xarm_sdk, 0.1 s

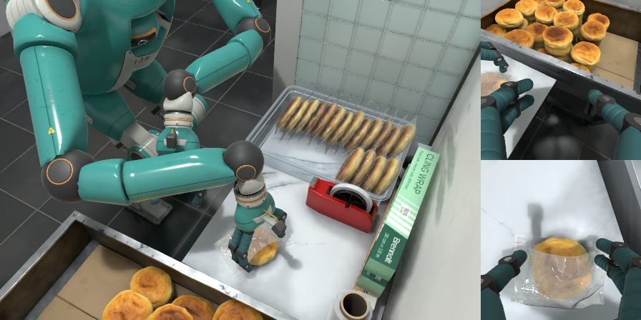R 616 -302 536, 23 -8 -97, -33 -94 1, 88, tips 0 -53 146, 12 52 147, -12 52 146. L 423 -325 614, 32 -69 -65, -90 -43 1, 70, tips 0 44 146, 12 -43 147, -12 -43 147. Camera 777 -659 1258, -33 57 -75, 88 48 -2
right.set_servo_cartesian([615.9, -302.3, 536.0, 179.7, -13.9, -19.1])
right.set_gripper_position(594)
right.move_thumb(0.0, -53.1, 145.5)
right.move_index(11.5, 52.2, 146.7)
right.move_middle(-11.5, 51.9, 146.4)
left.set_servo_cartesian([422.6, -324.9, 614.3, 179.5, -49.5, -64.3])
left.set_gripper_position(471)
left.move_thumb(0.0, 44.0, 145.7)
left.move_index(11.5, -43.0, 146.7)
left.move_middle(-11.5, -42.9, 146.6)

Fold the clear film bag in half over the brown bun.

right.set_servo_cartesian([616.6, -302.9, 534.0, 179.3, -13.7, -19.1])
right.set_gripper_position(591)
right.move_thumb(0.0, -52.9, 145.5)
right.move_index(11.5, 52.3, 146.9)
right.move_middle(-11.5, 51.0, 146.5)
left.set_gripper_position(468)
left.move_thumb(0.0, 43.9, 145.8)
left.move_index(11.5, -42.9, 146.6)
left.move_middle(-11.5, -43.0, 146.5)
